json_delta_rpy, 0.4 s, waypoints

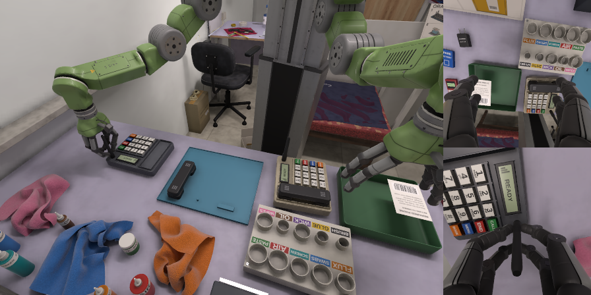R 616 -343 58, 0 0 -100, 98 20 0, 9, tips 18 -12 146, 18 13 146, -18 4 145, -18 -5 145. L 393 429 217, 0 0 -100, 42 -91 0, 126, tips 18 74 147, 18 -74 147, -18 -74 147, -18 74 147. Base. Camera 804 339 579, -57 -47 -68, -61 79 -3

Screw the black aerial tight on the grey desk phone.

{"right": {"position": {"x": -12.8, "y": 2.2, "z": 0.1}, "rotation": {"roll": -0.1, "pitch": 0.0, "yaw": -41.9}, "grip": 0.00, "thumb": {"thumb_x": 0.4, "thumb_y": 22.0, "thumb_z": -11.8}, "index": {"index_x": 0.0, "index_y": -34.3, "index_z": -20.5}, "middle": {"middle_x": 0.0, "middle_y": -30.1, "middle_z": -21.1}, "ring": {"ring_x": 0.0, "ring_y": 30.3, "ring_z": -20.2}}, "left": {"position": {"x": 0.3, "y": -0.1, "z": -0.1}, "rotation": {"roll": -0.1, "pitch": 0.0, "yaw": 0.0}}, "base": {"forward": -0.1, "left": 0.1, "turn_left": 0.1}}
